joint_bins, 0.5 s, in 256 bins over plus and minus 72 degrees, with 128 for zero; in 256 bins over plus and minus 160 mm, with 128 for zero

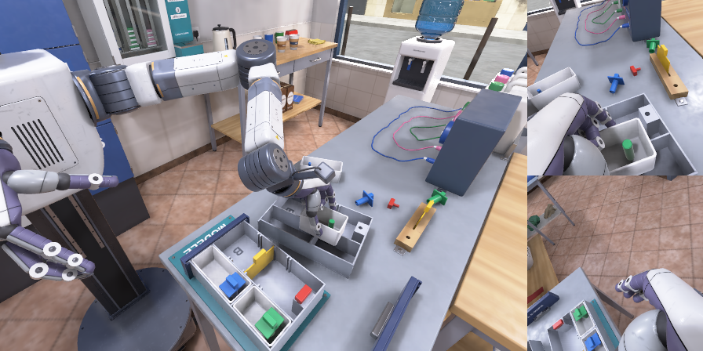R joints 113 23 -87 133 -114 90 3, 433 44 1171, 39 73 -56, 67 -64 -36, 96, tips 15 -12 123, 21 106 124, 4 106 125, -13 107 122, -28 104 102. L joints 103 57 -115 105 55 -97 159, 568 415 986, 42 9 -90, 20 -98 0, 43, tips 15 -7 124, 15 -87 125, 6 -43 74, -10 -40 66, -21 -39 60. Torso joints 703. Base. Camera 744 38 1424, -55 56 -62, 71 70 -1

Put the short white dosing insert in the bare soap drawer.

128 128 128 128 129 128 128 255 128 128 128 128 128 128 128 128 128 128 128 128 128 128 128 129 132 123 140 114 129 144 114 128 128 128 128 128 128 128 128 128 128 128 128 128 128 128 126 128 128 128
